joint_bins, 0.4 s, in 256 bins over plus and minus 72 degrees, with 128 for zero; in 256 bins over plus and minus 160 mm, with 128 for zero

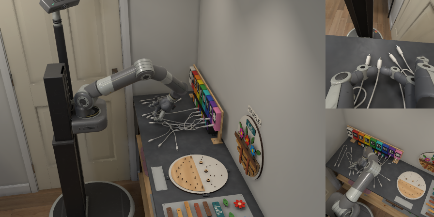R joints 18 57 42 93 -44 90 -88, 476 147 876, -60 11 -79, 4 99 11, 4, tips 0 -16 159, 30 105 172, 0 11 161, -30 111 167. Torso joints 764. Base. Camera 215 -1890 2144, 13 85 -50, 99 -16 -1

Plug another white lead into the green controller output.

128 126 129 129 128 129 127 0 128 122 132 128 127 129 128 137 136 128 120 133 128 128 128 128
